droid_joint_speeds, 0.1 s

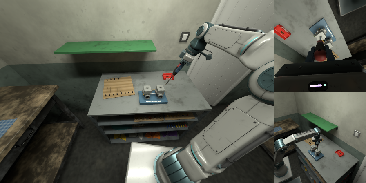R joints 59 26 68 84 -9 77 -64, 557 -35 341, 11 27 -96, -95 33 -2, 31. Torso joints 510. Camera 4 161 672, 69 9 -72, 13 -99 0

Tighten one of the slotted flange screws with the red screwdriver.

[-0.79, -0.06, -0.14, -0.13, -0.30, 0.18, 0.57, 0.79, -0.002]
